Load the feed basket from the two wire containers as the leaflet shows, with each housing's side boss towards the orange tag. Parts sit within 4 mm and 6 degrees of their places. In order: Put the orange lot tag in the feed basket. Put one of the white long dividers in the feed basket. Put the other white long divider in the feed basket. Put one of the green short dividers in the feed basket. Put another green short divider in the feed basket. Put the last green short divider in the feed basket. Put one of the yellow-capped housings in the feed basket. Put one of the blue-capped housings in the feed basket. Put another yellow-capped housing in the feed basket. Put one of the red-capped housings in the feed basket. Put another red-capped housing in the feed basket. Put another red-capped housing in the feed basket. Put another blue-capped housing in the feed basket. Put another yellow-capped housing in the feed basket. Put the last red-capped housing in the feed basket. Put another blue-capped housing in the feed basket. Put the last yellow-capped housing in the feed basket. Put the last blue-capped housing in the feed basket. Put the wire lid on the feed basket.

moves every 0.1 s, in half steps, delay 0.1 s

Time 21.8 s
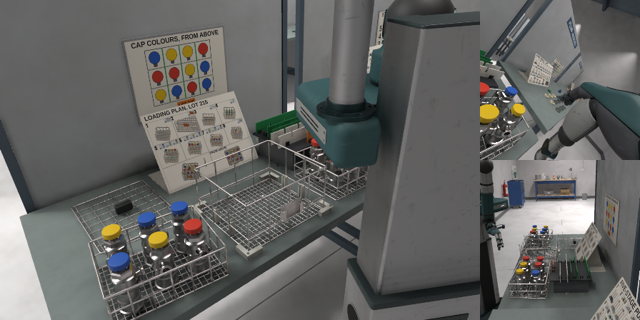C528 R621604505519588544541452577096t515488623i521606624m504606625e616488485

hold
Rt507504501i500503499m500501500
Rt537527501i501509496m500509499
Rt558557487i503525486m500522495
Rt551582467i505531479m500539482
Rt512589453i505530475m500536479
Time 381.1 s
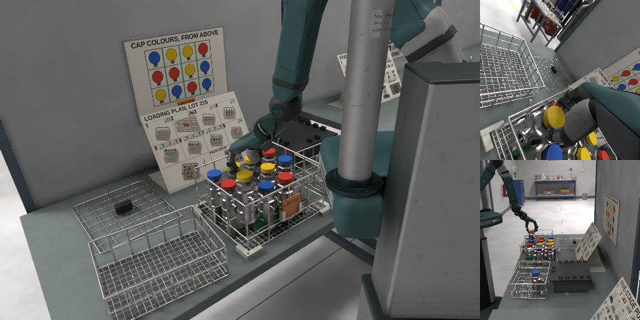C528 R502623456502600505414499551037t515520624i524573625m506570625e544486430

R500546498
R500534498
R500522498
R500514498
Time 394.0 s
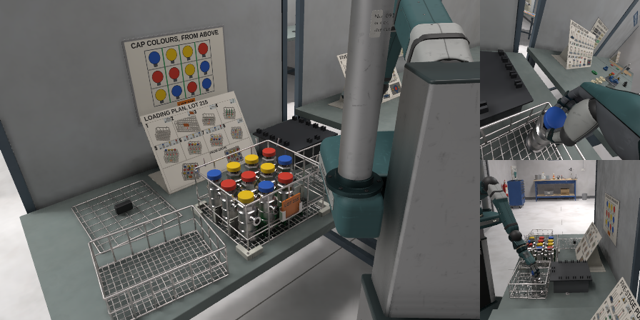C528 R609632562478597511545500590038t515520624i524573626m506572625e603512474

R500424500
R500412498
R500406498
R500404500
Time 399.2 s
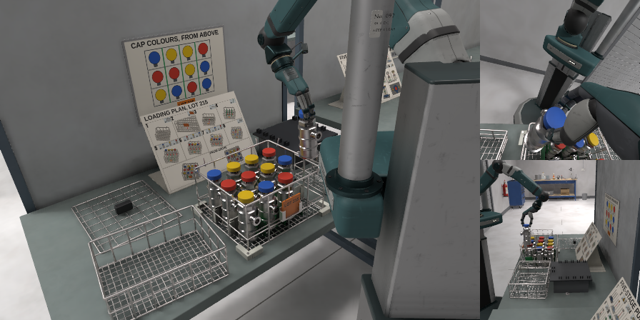C528 R546589488526596507519502402037t515520624i524573626m506572625e561488449

R497496495497492503500
R499496498
R500498498500500500500
hold
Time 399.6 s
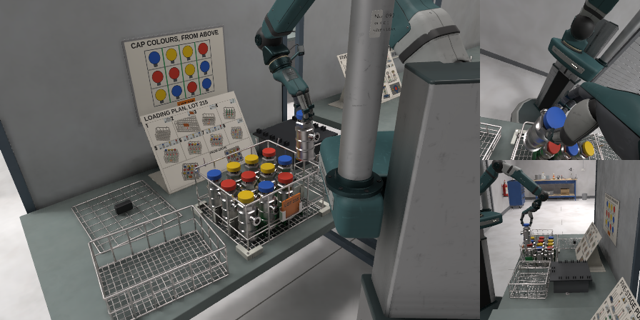C528 R545589487522597506524500403037t515520624i524573626m506572625e561488448

hold
hold
hold
hold
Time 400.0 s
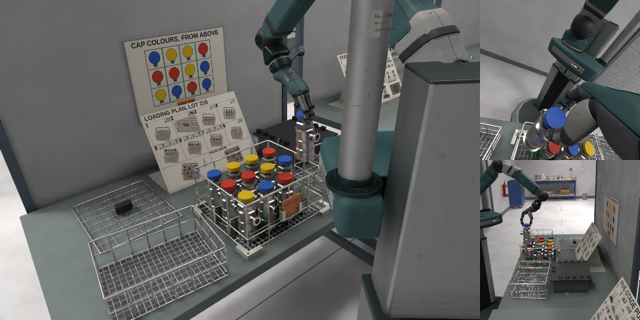C528 R545589487522597506524500403037t515520624i524573626m506572625e561488448

R496504499500500498500
R494514499500502498500
R492532500503502497500
R490550500503504497500
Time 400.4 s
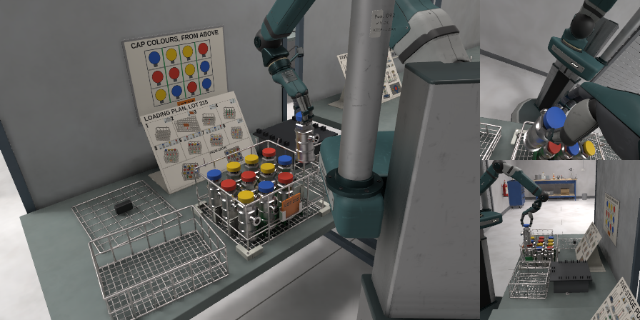C528 R544592487524597506523500403037t515520624i524573626m506572625e559490450

R494564499501502496500
R498574500
R500578500
R500578498
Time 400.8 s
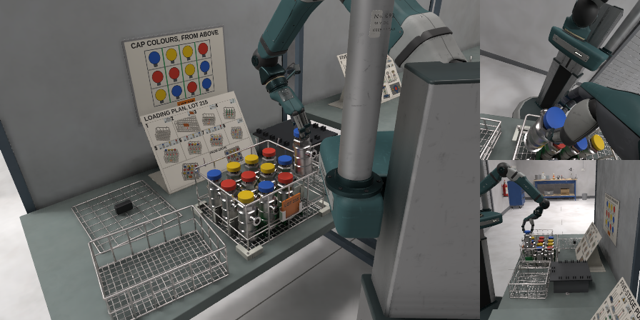C528 R543605487526596506522500402037t515520624i524573626m506572625e556496454

R500576498
R500572498
R502564499
R502554499
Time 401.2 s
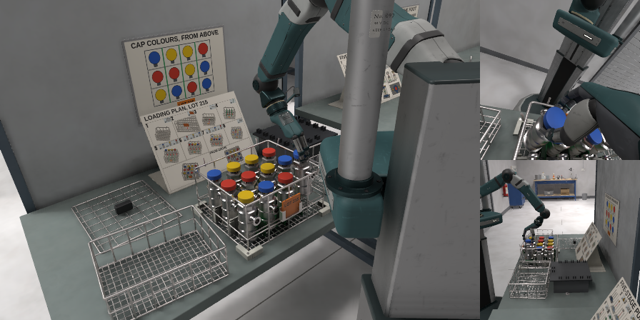C528 R543624487526596506522500402037t515520624i524573626m506572625e551509461

R502540499
R500528498
R500518500
R500512500
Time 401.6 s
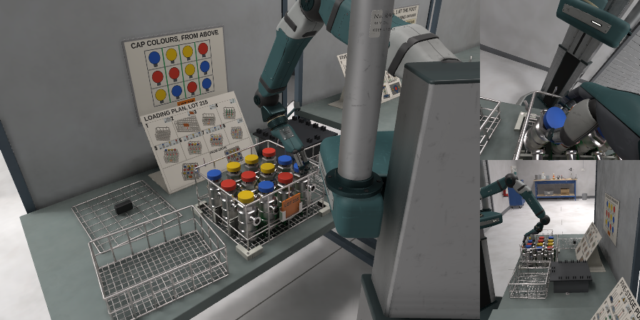C528 R544633486526596506522501402037t515520624i524573626m506572625e550514464

R500506500
hold
hold
hold
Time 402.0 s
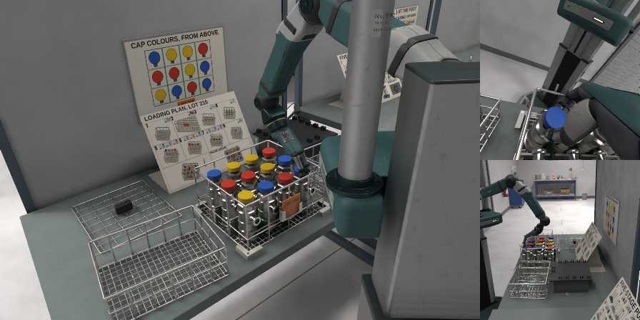C528 R544634487525596506522501402037t515520624i524573626m506571625e550515464

R500502500
hold
hold
R500498500
hold
hold
hold
R500498500
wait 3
R500500500t501516497i499491498m500494499
R498502500t500505500i500497500m500498500
R499504498t500499500i500501500m500501500
Rt500497500i500504500m500503500
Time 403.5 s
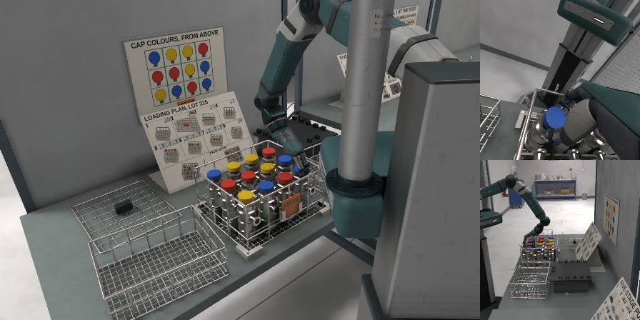C528 R544634487525596506522501402039t515518625i524573626m506572625e550515464

R500504500t500495500i499506500m500506500
Rt500490499i499512499m500512500
Rt500493499i500508499m500509500
Rt500496500
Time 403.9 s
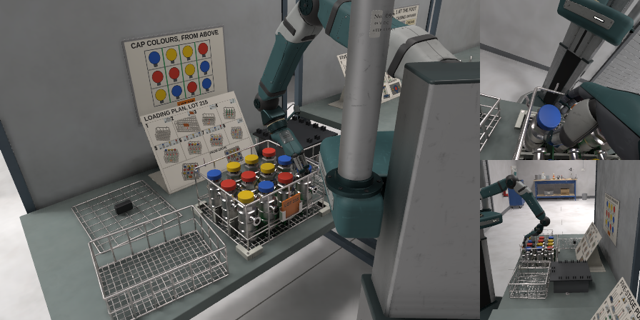C528 R544635487526596507522501402055t515511624i523582626m506581625e550515464

Ri501500500
Rt500501500i500499500
Rt500501500
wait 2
R500496500
R500494500
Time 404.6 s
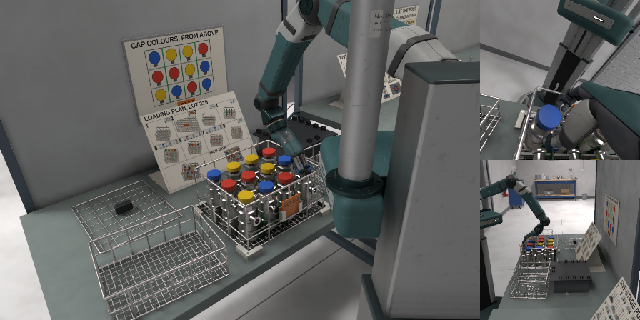C528 R544634487526596507522501402058t515510624i524583625m506584625e550515464

R500488500
R500480500
R500472500
R502466499
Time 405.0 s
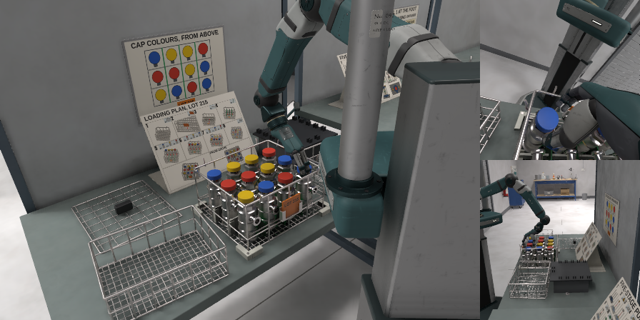C528 R543630487525596507522501402058t515510624i524583625m506584625e550512463

R502456499500502500500
R504450501502504499500
R512452503505512495500
R521460505511522490500
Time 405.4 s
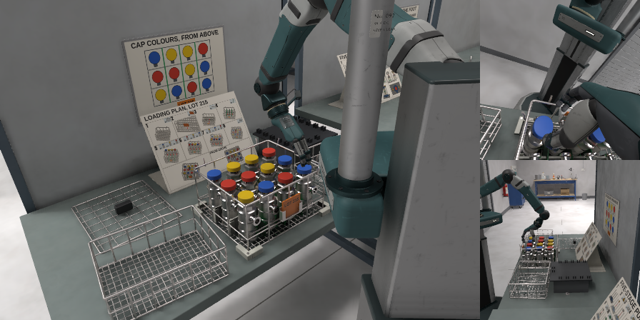C528 R545620487527596508518503402058t515510624i524583625m506584625e553504459

R533472510516534485500
R540484512521544483500
R545490511521550481500
R546492514521552481500
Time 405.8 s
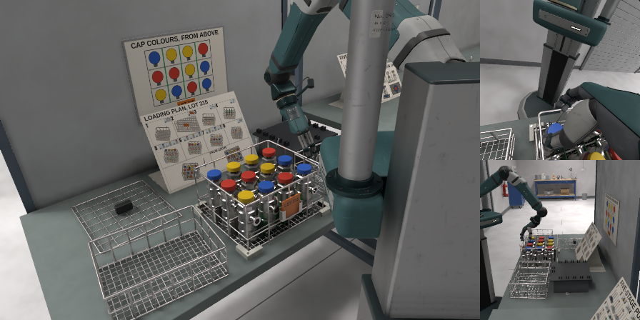C528 R554616489542590510488517402058t515510624i524583625m506584625e560499459

R546494514521554481500
R546494515521554481500
R546494515519554482500
R544494515519554482500
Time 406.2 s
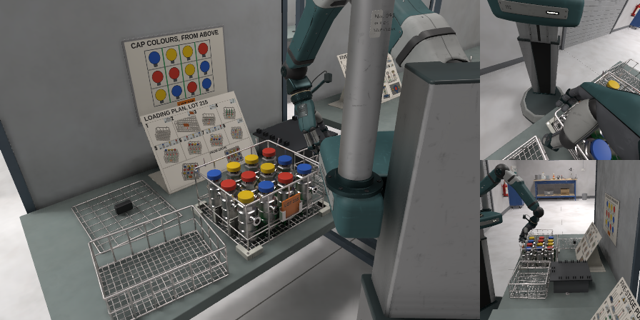C528 R565614492557582503454535419058t515510624i524583625m506584625e567497460

R544494515517556482500
R546494515516556483500
R546494515516556483500
R546494515515556483500
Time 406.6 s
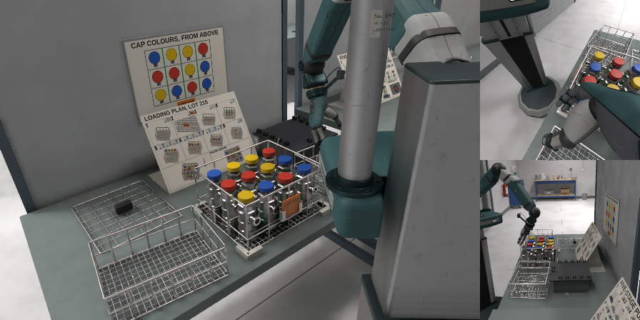C528 R574613495565575489433550445058t515510624i524583625m506584625e573496461

R545494517514556485500
R545494517514556485500
R546494515512558484500
R544494515512558484500
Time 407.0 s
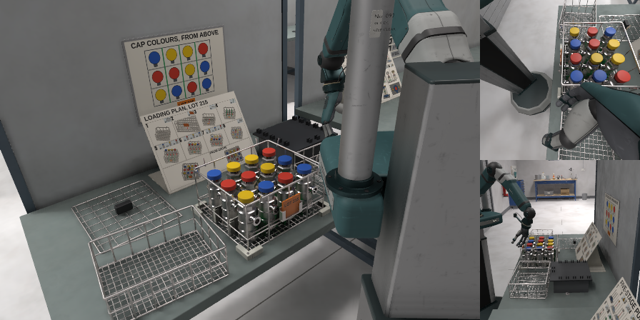C528 R584611498564569467424562483058t515510624i524583625m506584625e581494462

R543494517512556486500
R545494517512558486500
R548494516512558486500
R548494514511556488500
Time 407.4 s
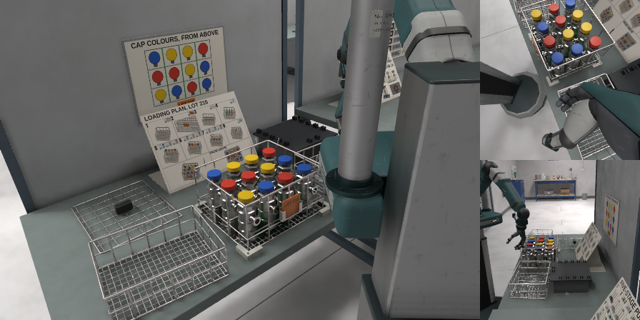C528 R596610501549567444434571527058t515510624i524583625m506584625e591493462

R548492514509558488500
R548492516509558488500
R548494516511558488500
R548494514511558490500
